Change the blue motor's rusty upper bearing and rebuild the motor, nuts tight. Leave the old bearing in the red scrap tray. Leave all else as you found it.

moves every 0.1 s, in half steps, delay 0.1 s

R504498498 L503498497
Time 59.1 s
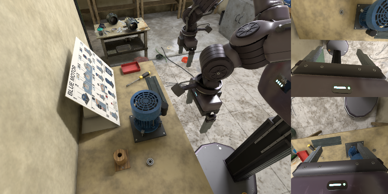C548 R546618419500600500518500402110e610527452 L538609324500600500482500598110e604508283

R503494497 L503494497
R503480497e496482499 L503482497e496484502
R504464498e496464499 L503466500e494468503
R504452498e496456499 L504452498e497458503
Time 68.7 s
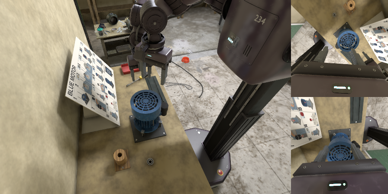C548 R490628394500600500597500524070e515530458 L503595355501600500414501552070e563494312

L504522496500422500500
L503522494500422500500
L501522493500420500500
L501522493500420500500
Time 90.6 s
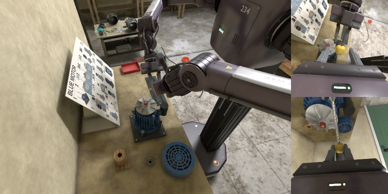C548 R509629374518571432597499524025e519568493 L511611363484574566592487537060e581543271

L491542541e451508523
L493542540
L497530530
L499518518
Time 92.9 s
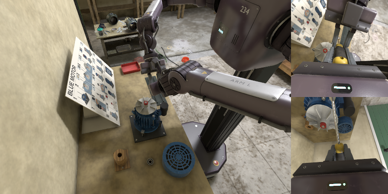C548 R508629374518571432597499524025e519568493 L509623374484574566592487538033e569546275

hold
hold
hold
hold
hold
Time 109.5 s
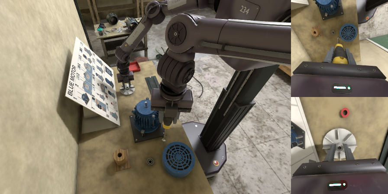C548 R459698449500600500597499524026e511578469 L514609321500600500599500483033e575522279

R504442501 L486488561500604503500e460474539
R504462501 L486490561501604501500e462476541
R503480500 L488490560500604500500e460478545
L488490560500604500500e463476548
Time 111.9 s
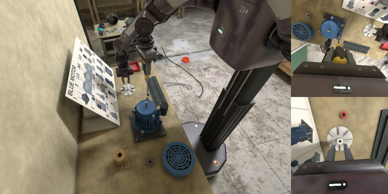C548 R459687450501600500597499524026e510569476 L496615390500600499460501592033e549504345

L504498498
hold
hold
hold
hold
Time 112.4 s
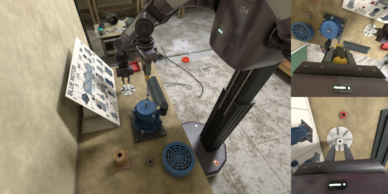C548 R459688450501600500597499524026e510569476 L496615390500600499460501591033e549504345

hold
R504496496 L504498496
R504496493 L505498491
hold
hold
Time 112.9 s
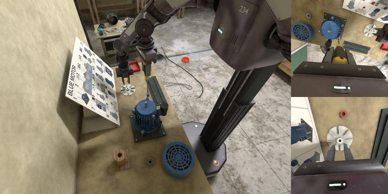C548 R459687449501600500597499524026e510569476 L497615389500600499459501591033e549504345

hold
hold
L506496500504496504500
R504496498 L508494500504494507500
L507498498503496506500
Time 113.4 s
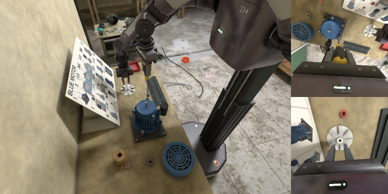C548 R459687449501600500597499524026e510569476 L497615389499600500458499591033e549503343

L506508497
L501514499
L501512499
L501506499
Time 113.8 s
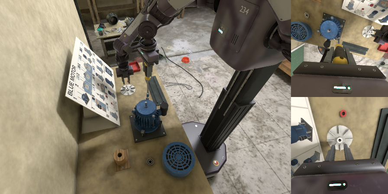C548 R459687449500600500597500524026e510569476 L497616389497600502457497590033e549504342

R504498498
hold
L506498497
L504498498500492500500
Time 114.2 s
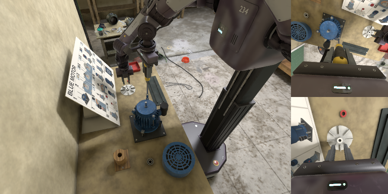C548 R459687449501600500597499524026e510569476 L497617389497600502457497590033e548504342

L503498500500450500500
L501498501499406501500
L500498500499386501500
L501498499500384500500
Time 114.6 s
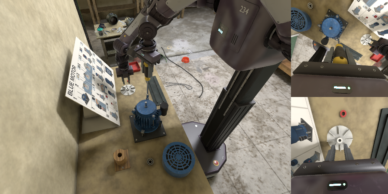C548 R459687449501600500597499524026e510569476 L497617389496600500427497568033e546507341

L501498499501384501500
L503498497501384501500
L501498496500382500500
L498498496500382500500
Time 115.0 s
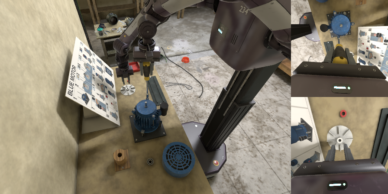C548 R459687449501600500597499524026e510569476 L496617389497600497401497487033e542513337

L500500497500382500500
L500500497500384500500
L503498497500384500500e484532496
L504498496499382501500e493514502
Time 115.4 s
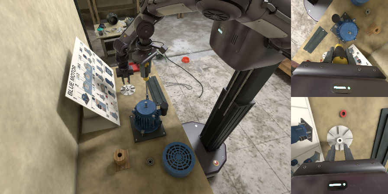C548 R459687449501600500597499524026e510569476 L496617389501600496448497414033e538522335

L506498497499382501500e497506503
L507498498500384500500e497508497
L506498497500382500500e498506493
L507498496500382500500e497512489
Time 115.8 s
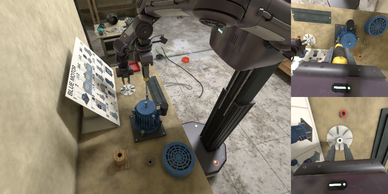C548 R459687449501600500597499524026e510569476 L496617389504600498534497406033e537524333

L507498496500382500500e498510484
L508498494500382500500e498512482
L508498497500384500500e498514484
L508498497500382500500e498512487
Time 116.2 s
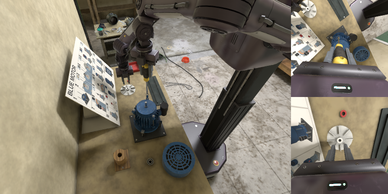C548 R459687449501600500597499524026e510569476 L497617388504600502595497468033e537525329

L507498498500382500500e497516486
L504498498500382500500e498508490
L504500498500382500500e500502497
L503498500500382500500e500502500
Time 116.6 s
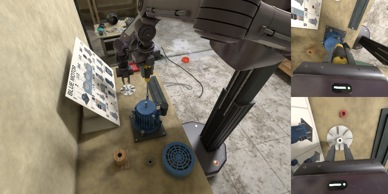C548 R459687449501600500597499524026e510569476 L497617388501600504584497554033e537528325

L503496500500382500500
L503496500500390500500e493522499
L503500500500432500500
hold
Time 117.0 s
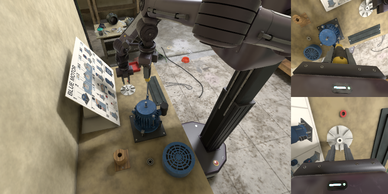C548 R459687449501600500597499524026e510569476 L497617388498600503523497597033e536530324

hold
L503496497501500501500
hold
hold
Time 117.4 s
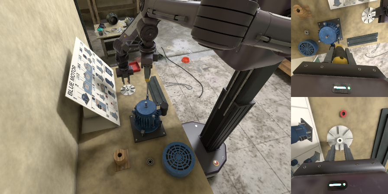C548 R459687449501600500597499524026e510569476 L497618389498600503503497600033e536531324

hold
hold
L504498501
L504498501500498500500
hold
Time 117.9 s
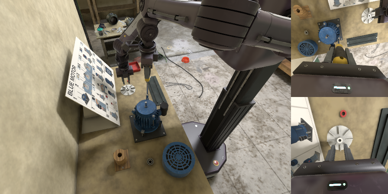C548 R459687449501600500597499524026e510569476 L497617388497600503503497600033e536531324

L504498498500500500500
hold
hold
L503490497
L503482497500508500500e506476508
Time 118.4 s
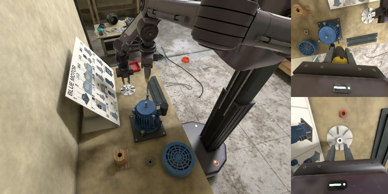C548 R459687449501600500597499524026e510569476 L497617389498600503503497600033e536531324

L503484497500546500500e510460515
L504490496500586500500e510464515
L504494496500604500500e509472514
L501496496500608500500
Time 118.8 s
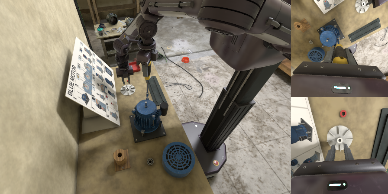C548 R459687449501600500597499524026e510569476 L497615388499600504545497589033e538524326

L501498496500610500500
L500498497501610501500
L500498497501608501500
L501498499499608501500
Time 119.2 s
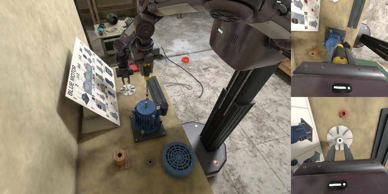C548 R459687449501600500597499524026e510569476 L497615388502600504593497537033e540519329

L501498499499608501500
L501496499500610500500e512472536
L501498499500610500500
L503498500501608501500
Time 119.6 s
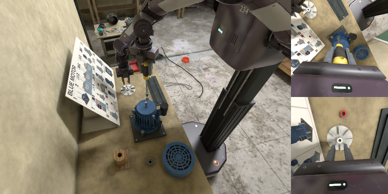C548 R459687449501600500597499524026e510569476 L496615388504600501590497456033e542513336

L503498500501608501500
L501498499500608500500e506490528
L503498500500610500500e499502518
L503498503500610500500e495508509
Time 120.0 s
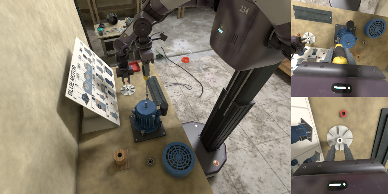C548 R459687449501600500597499524026e510569476 L496615389503600497519497402033e545508342

L504498501500610500500e496506507
L504498501500608500500e497504503
L504496501500608500500e500500506
L506498500500608500500e502498504
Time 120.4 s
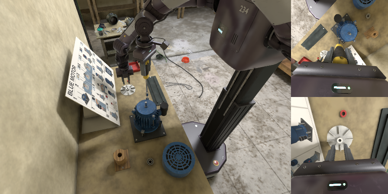C548 R459687449501600500597499524026e510569476 L496615389500600496440497420033e545509342

L506498500500610500500e501498501
L506498500501610499500e503496500
L507498498501608499500e503498497
L507498498500608500500e504496498
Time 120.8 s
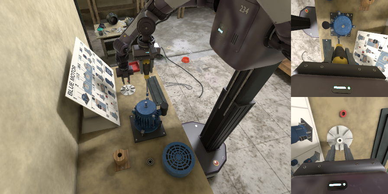C548 R459687449501600500597499524026e510569476 L497615390498600497400497490033e546507342

L504498498500610500500e503496500
L506498497500610500500e501498496
L506498497500608500500e503496497
L504500496500602500500
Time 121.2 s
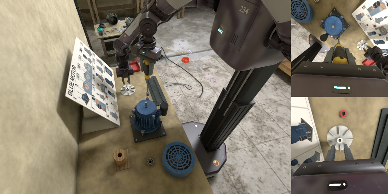C548 R459687449501600500597499524026e510569476 L497615390496600499419497559033e547505341

L504508496500564500500
L504514498500522500500
L506512500
hold
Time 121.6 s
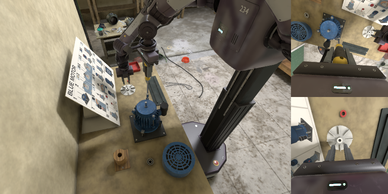C548 R459687449501600500597499524026e510569476 L497617389497600501457497590033e548504342

L503498497
hold
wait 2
L501498499500452500500
L500500500500402500500
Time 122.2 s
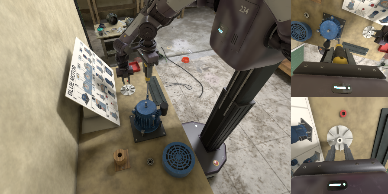C548 R459687449501600500597499524026e510569476 L497617389496600501456497590033e548505342

L501500501500384500500
L500498500501382501500
L501498499500384503500
L503498497500384500500
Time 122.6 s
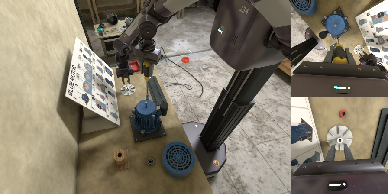C548 R459687449501600500597499524026e510569476 L497617390497600498405497530033e543511339

L501498499500382500500
L500498497500382500500
L501498496500384500500
L503498497500382500500
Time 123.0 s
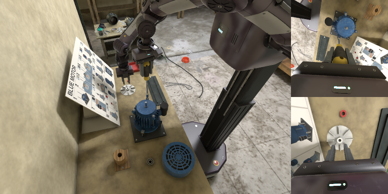C548 R459687449501600500597499524026e510569476 L496617390499600496416497445033e539518336

L504498496500382500500e487530496
L504498496500382500500e494514500
L504498496499384501500e499502501
L504498496499384501500e497508497
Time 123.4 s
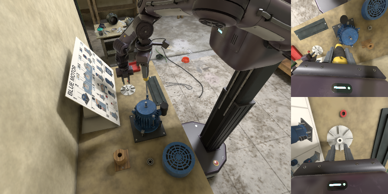C548 R459687449501600500597499524026e510569476 L496617389503600497491497400033e537524334

L506498497500382500500e498508493
L506498497500382500500
L504498496500382500500e497510489
L507498496500382500500
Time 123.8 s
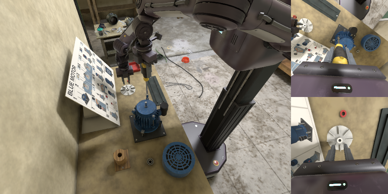C548 R459687449501600500597499524026e510569476 L496617389504600500572497430033e536525331

L508498497500384500500e498508487
L507498498500382500500e500508489
L506496500500382500500e498510490
L506498500500382500500e498510493
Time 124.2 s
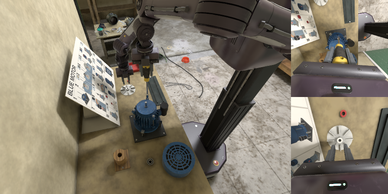C548 R459687449501600500597499524026e510569476 L497617388503600503599497512033e536527327

L506498500500384500500e498506496
L506498503500384500500e499506499
L504498501500382500500
L504498501500390500500e496514499
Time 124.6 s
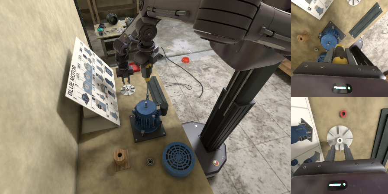C548 R459687449501600500597499524026e510569476 L497617389499600504553497585033e536528325

L503490500501432501500e500494506
L503484497500484500500e506478508
L504484496500546500500e507474510
L504488496500594500500e509472508
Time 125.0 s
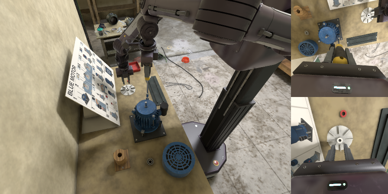C548 R459687449501600500597499524026e510569476 L497616389498600503505497600033e537527325

L504494496500612500500e509472514
L501496496500616500500
L500498497500614500500
L500498497500612500500
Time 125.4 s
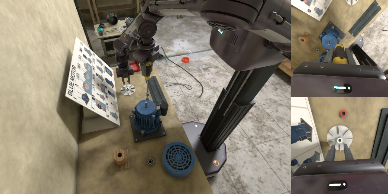C548 R459687449501600500597499524026e510569476 L497614389501600504574497567033e539521327

L500498497501614501500
L501496499501616501500
L501496499500618500500
L501498499499618501500e514470543
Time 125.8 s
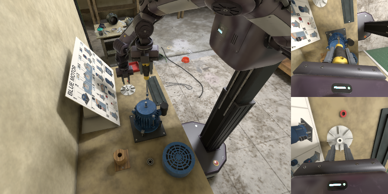C548 R459687449501600500597499524026e510569476 L497614388504600503599497486033e541516332

L501498499500616503500
L501498499501616501500
L501498499500618500500e508486532
L503498500500618500500e501498523
